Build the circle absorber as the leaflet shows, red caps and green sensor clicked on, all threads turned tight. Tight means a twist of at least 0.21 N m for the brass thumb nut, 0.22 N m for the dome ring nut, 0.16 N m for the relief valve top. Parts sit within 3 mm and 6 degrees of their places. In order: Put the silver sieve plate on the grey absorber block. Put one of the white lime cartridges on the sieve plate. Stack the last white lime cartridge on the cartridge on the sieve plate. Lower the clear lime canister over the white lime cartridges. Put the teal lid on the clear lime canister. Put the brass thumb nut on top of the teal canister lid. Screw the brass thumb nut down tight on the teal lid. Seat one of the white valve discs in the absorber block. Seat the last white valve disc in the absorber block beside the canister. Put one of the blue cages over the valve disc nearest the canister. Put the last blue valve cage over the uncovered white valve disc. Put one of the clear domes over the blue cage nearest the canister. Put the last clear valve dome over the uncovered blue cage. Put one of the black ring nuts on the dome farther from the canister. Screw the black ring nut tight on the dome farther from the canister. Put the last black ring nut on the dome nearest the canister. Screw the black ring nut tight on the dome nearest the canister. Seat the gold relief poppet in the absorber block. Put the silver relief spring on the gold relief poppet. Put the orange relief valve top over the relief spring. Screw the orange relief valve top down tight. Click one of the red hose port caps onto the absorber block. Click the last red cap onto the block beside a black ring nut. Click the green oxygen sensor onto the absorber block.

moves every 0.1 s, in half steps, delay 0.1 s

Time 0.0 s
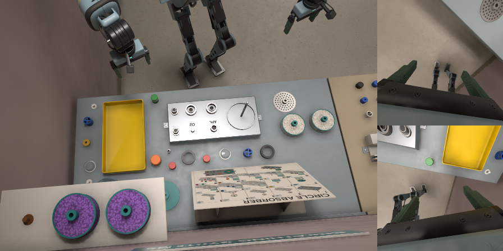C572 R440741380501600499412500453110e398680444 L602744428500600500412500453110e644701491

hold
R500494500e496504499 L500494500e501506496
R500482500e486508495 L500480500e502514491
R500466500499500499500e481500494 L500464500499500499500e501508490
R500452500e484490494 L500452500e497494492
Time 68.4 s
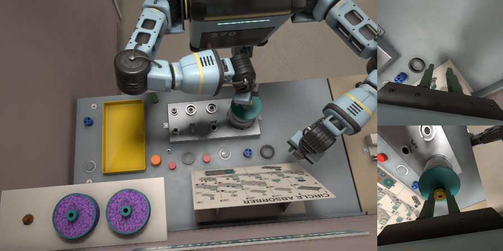C572 R546738343526596493527500596027e456672339 L591765302500600501570500428031e644692356

hold
hold
R500502500502500507500
R497502500505500521500
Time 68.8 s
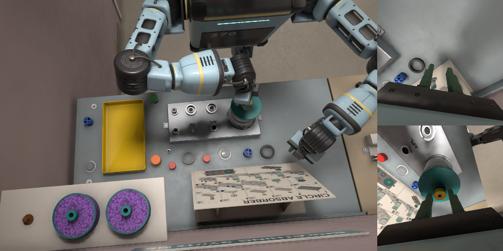C572 R546738343526596493527500596038e456672339 L591765302500600501570500428031e644692356

R497502500509500529500e555480498
R499504501509500532500
R499502501507500525500
R499500501
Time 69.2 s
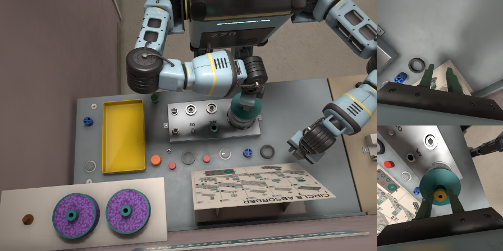C572 R546738343507600498527500596038e466669338 L591765302500600501570500428031e644692356

R497500500500500503500
hold
hold
hold
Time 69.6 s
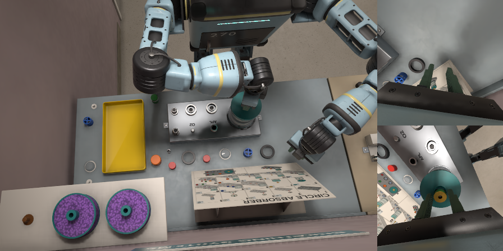C572 R545738343502600499527500596038e469669338 L591765302500600501570500428031e643692356

hold
R497498500500500500483
hold
hold
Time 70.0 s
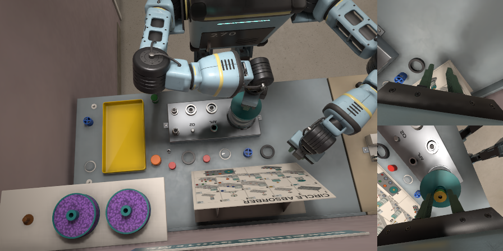C572 R545738343502600499527500596030e469669338 L591765302500600501570500428031e644692356

hold
R500500500500508500500
R500502500500544500500
R500502500500582500500e505480507
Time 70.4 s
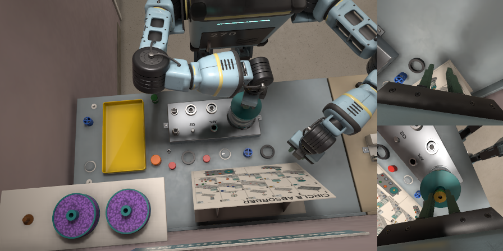C572 R545738343502600499529500596027e469669338 L591765302500600501570500428031e644692356

R500504500500600500500e508472509
R499504499501604499500
R499504499501606499500e505478510
R499504499501606499500e509470514
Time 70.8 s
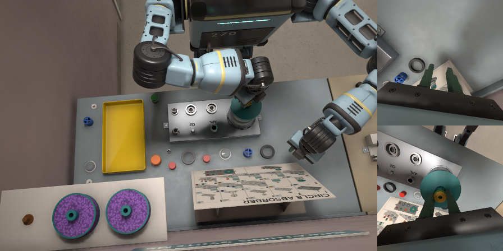C572 R545738343501600499584499555027e470664340 L591765302500600500570500428031e643692356

R499504499501604499500
R497504497503604500500e512474514
R497504497503606500500
R497504497500606500500e509470516
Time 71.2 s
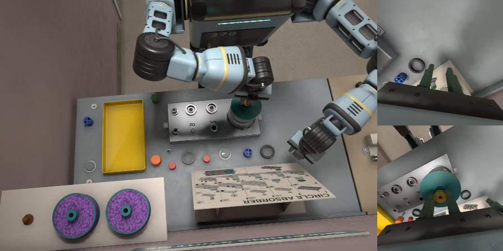C572 R545738343501600499598499478027e472658343 L591765302500600501570500428031e644692356

R496504499500604500500e512468519
R496504499500604500500e511466521
R494504497500606500500e517466523
R493504499500606500500
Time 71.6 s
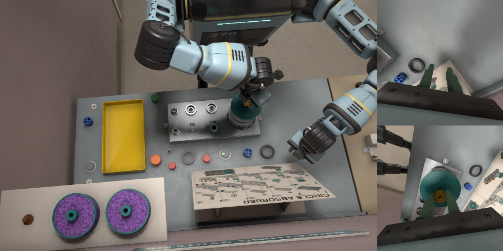C572 R546738343501600499552499415027e475651347 L591765302500600501570500428031e644692356

R494504500500604500500e520466526
R494504500501604501500e524464530
R493504502503604500500
R493504502501602501500
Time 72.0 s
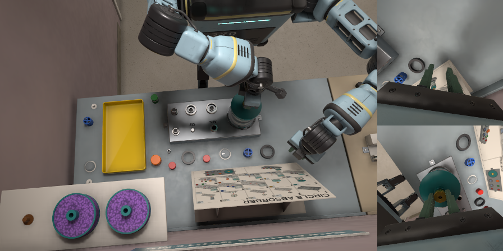C572 R546738343502600499476499403027e480644353 L591765302500600501570500428031e643692356

R493504502501600501500e509488511
R493504502501598501500e503498503
R495504503503598500500e500500500
R495504503503600500500e499500499
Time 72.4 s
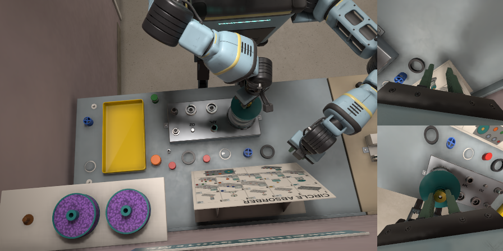C572 R546738343502600498415501447027e482640356 L591765302500600501570500428031e644692356

R495504503503600500500e498504496
R495504503503600500500e499502499
R496504504503600500500e496504496
R496504504501600499500e496504496
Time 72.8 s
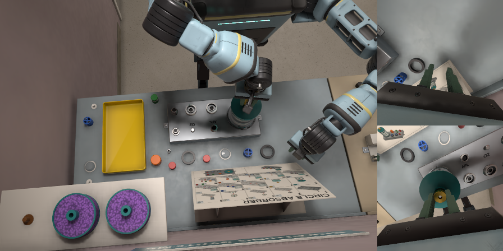C572 R545738343501600499402501520027e482640356 L591765302500600501570500428031e644692356

R497504503501600499500e497502497
R497504503501600499500
R497504503501560499511e498504496
R497504503500476500500e464544457
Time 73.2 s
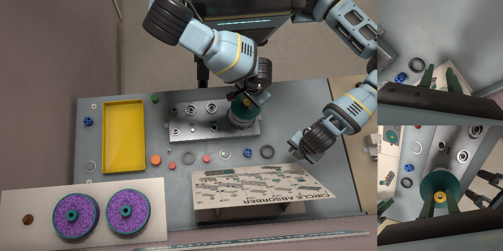C572 R545738343501600499443502582027e483640357 L591765302500600501570500428031e644692356

R500502500500414500500
R500500497500394500500
R501500499500392500500
R501500501500392500500e482532478
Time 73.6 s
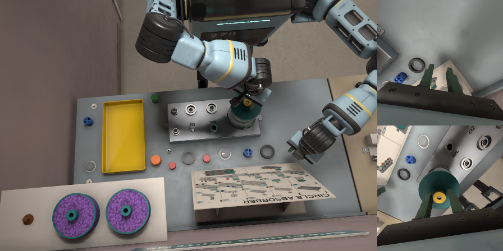C572 R545739343501600499413501549038e476649349 L591765302500600501570500428031e643692356

R500500500500394500500
R500500500499394501500
R500502500499392501500e489532482
R500500500500392500500
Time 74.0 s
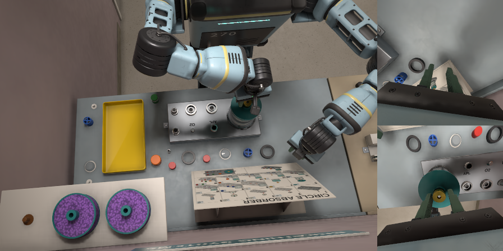C572 R545739343501600499405501470038e472657344 L591765302500600501570500428031e644692356

R500500500500392500500e488528486
R500502500499392501500
R501500501499392501500e494524489
R500500500500392500500
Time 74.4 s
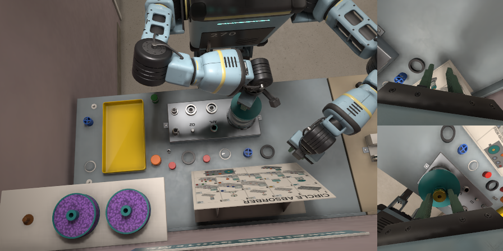C572 R545739343501600499457500410038e470664340 L591765302500600501570500428031e644692356

R500500500500406500500
R500500500499436501500e498510496
R500500500499456501500
R501500501500464500500
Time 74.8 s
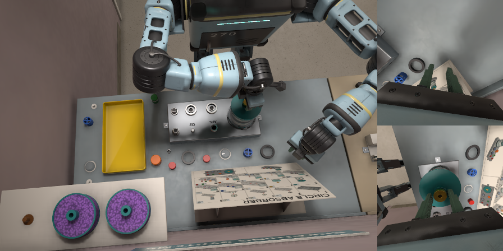C572 R545739343501600499523499403038e469668339 L591765302500600501570500428031e644692356

R500500500500466500500
R499500499500466500500
R500500500500450500500e499504499
R501500501500422500500
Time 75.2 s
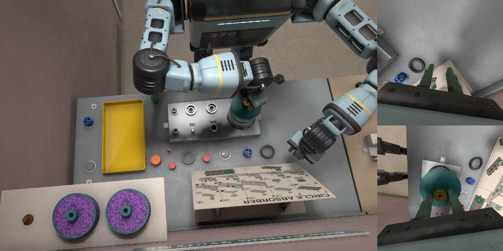C572 R545739343501600499549499413038e469670338 L591765302500600501570500428031e644692356

R501500501499402501500
R500502500499394501500e498522493
R500500500500392500500
R499500499500392500500e496516496
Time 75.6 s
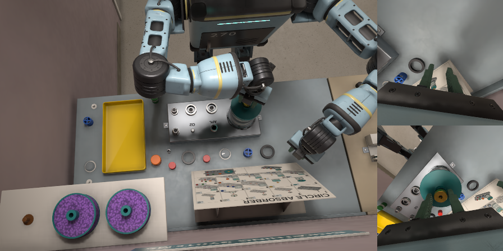C572 R545739343501600499593499464038e469674337 L591765302500600501570500428031e644692356

R501500499499392499500
R500500500497392500500
R500502500499392501500e498516496
R500500500499392501500
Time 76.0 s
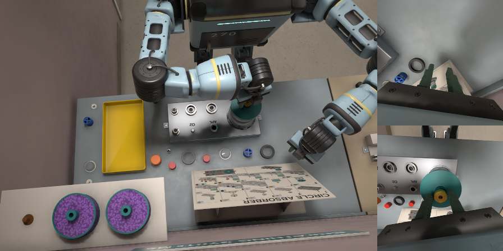C572 R545739343502600499590499544038e468678336 L591765302500600501570500428031e644692356

R500500500499392501500
R500500500500392500500e500516497
R500500500500414500500
R500500500500456500500
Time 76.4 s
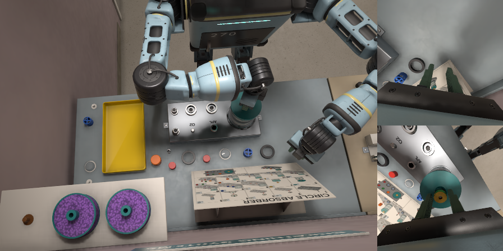C572 R545739343501600499529500596038e468682335 L591765302500600501570500428031e644692356

hold
hold
R500500500500546500483e500488503
R500500500500592500500
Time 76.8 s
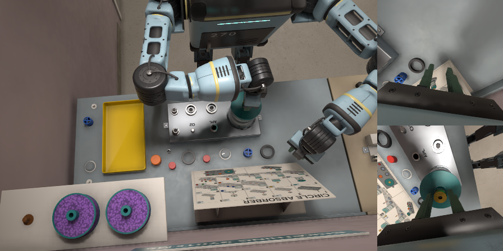C572 R545739343501600500510500600038e468683335 L591765302500600501570500428031e644692356

R500500500500606500500
R501500499501606499500e500482503
R500500497501608499500
R500500497501608499500
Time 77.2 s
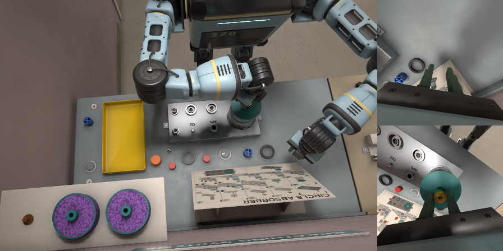C572 R545739343501600499574500567027e468679336 L591765302500600501570500428031e643692356

R500500497500608500500e499482504
R499500499500608500500
R497500497501608499500e499476507
R497500497501606499500
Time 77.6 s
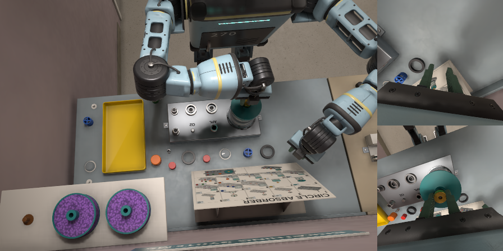C572 R545739343501600499600499491027e469676336 L591765302500600500570500428031e644692356

R497500497500606500500
R497500497500608500500e505478507
R496500499500608500500
R496500499500608500500e500474508
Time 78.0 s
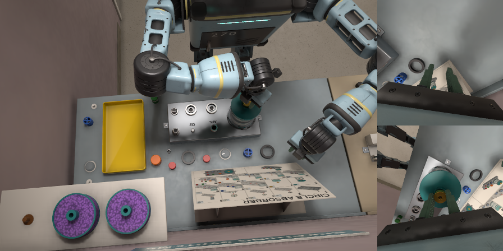C572 R546739343501600500562499421027e469671338 L591765302500600501570500428031e643692356

R496500499500608500500
R494500500500608500500e502474510
R494500500501608499500
R494500500501606499500e502472513
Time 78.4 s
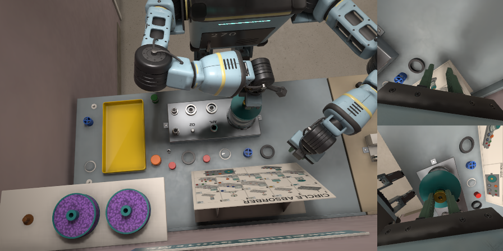C572 R546739343501600499485499401027e470666339 L591765302500600501570500428031e644692356

R494500500501606501500
R495500503501608501500e506470514
R495500503503608500500
R495500503503606500500e509468516
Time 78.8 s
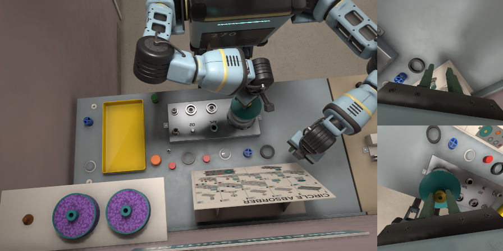C572 R546739343501600499418500443027e472660342 L591765302500600501570500428031e644692356

R495502503501606499500
R496502504501608499500e514466520
R497502503501608499500
R497502503501608499500e517466523
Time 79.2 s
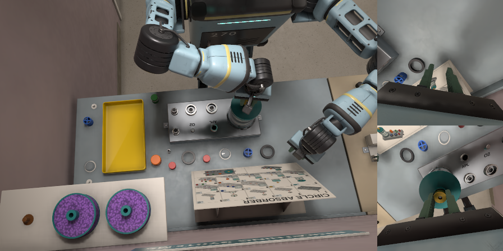C572 R545739343501600499402501521027e474653346 L591765302500600501570500428031e643692356

R497502503501608499500
R497502503501592499511e517470523
R497502503501516499500
R499500501500434500500
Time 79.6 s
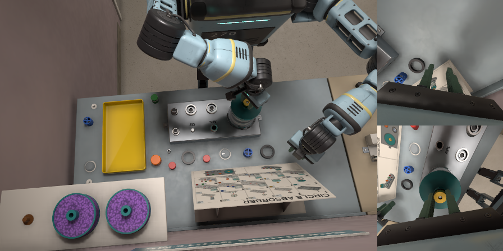C572 R545739343501600499445501584029e478646351 L591765302500600501570500428031e643692356

R500500500500398500500e480532477
R501500499500392500500
R500500500499392501500e485534478
R500498500499392501500
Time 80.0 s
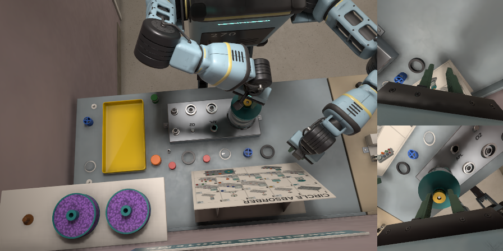C572 R545739343501600500406501535038e474652346 L591765302500600501570500428031e644692356

R500500500500392500500e488528484
R500502500500394500500
R500500500499394501500
R500502500499392501500e492532485
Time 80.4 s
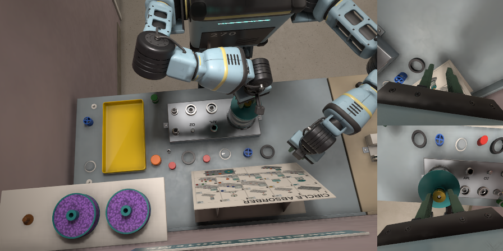C572 R545739343502600499411501455038e472659343 L591765302500600500570500428031e643692356

R501500501500392500500
R501500501500392500500e495524490
R500500500499392501500
R499500499499392501500
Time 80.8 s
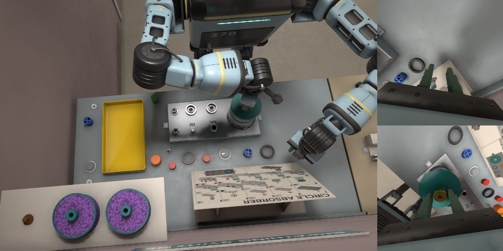C572 R545739343502600500472500404038e470665340 L591765302500600501570500428031e643692356

R500500500500392500500e497524492
R501500499500392500500
R500500500499392501500e497516495
R500500500499392501500
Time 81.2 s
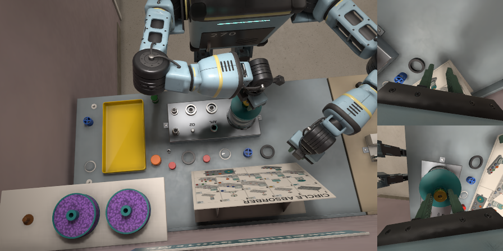C572 R545739343501600500552499414038e469671338 L591765302500600501570500428031e644692356

R500500500499392501500
R501502501500394500500e500520494
R500500500500394500500
R500500500499392499500e500514497
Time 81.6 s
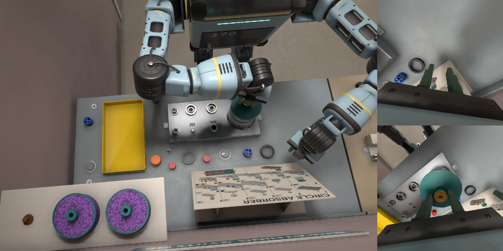C572 R545739343501600500598499479038e468675336 L591765302500600501570500428031e644692356

R500500500497392500500
R500500500499392501500
R500500500500392500500e498520496
R500500500500392500500
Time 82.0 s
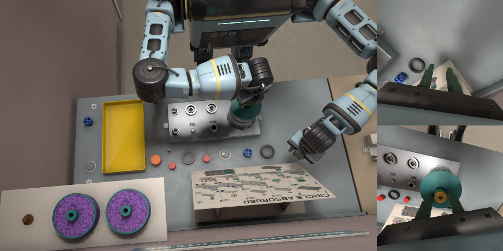C572 R545739343501600499582500558038e468679335 L591765302500600501570500428031e644692356

R500500500499392501500e500512497
R500500500499400501500
R500500500500438500500
R500500500500478500500
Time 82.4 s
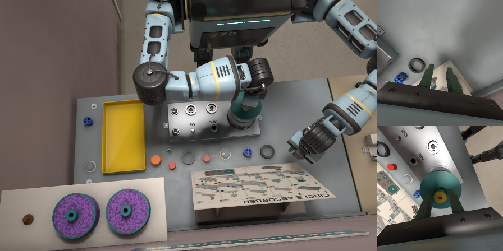C572 R545739343501600499515500599038e468682335 L591765302500600501570500428031e644692356

hold
hold
R500500500500546500483e499492501
R500500500501592499500
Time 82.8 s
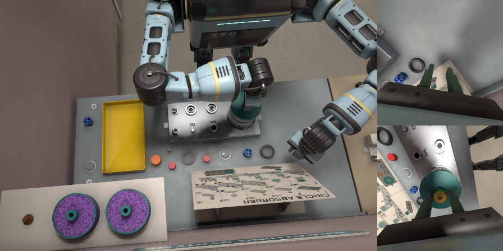C572 R545739343501600499506501600038e468683335 L591765302500600501570500428031e644692356

R500500500501608499500e502480504
R500500500501608499500
R500500497501608499500
R500500497501608499500e502484504
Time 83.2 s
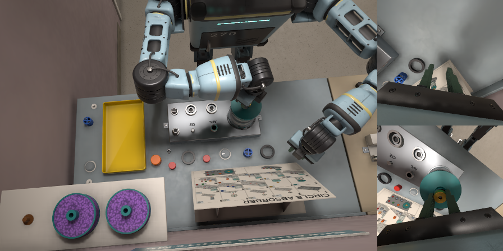C572 R545739343501600499572500569027e468680335 L591765302500600501570500428031e644692356

R500500497501608499500
R499500499501608499500e500478506
R497500497501608499500
R497500497501608499500
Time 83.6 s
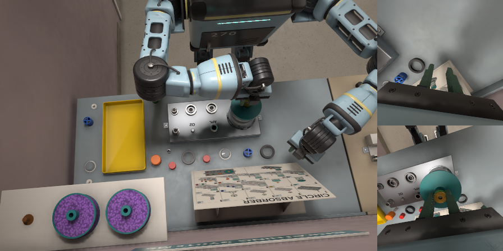C572 R545739343501600499600499494027e468676336 L591765302500600501570500428031e643692356

R497500497500610500500e500480506
R497502497500606500500
R499500499500476500500
R499500501
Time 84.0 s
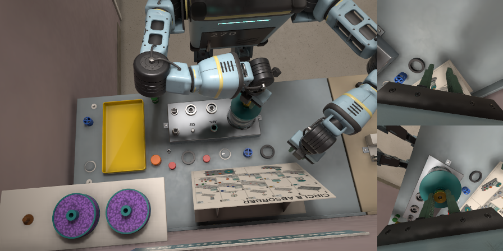C572 R545739343501600499566499425028e469672337 L591765302500600500570500428031e643692356

hold
hold
hold
R500500503500546500500e502484504
